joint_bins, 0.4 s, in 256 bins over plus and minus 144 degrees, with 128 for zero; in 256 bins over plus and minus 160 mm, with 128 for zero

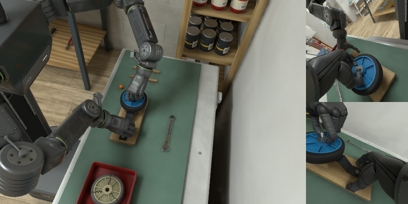R joints 94 40 -121 126 -154 54 -58, 455 -52 47, 1 37 -93, 100 -1 0, 65, tips 13 1 105, 18 78 105, 4 78 105, -10 79 102, -23 80 90. L joints 97 35 -110 94 129 -54 -67, 469 56 96, 1 1 -100, 33 95 1, 9, tips 15 -24 90, 15 -53 92, 5 -38 53, -8 -35 48, -18 -35 43. Torso joints 724. Base. Camera 636 -547 886, -9 60 -79, 98 21 5

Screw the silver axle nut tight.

128 128 128 128 128 128 128 205 128 128 128 128 128 128 128 128 128 128 128 128 128 128 128 141 127 112 138 115 149 165 34 128 128 128 128 128 128 128 128 134 128 129 132 127 128 132 127 128 128 128
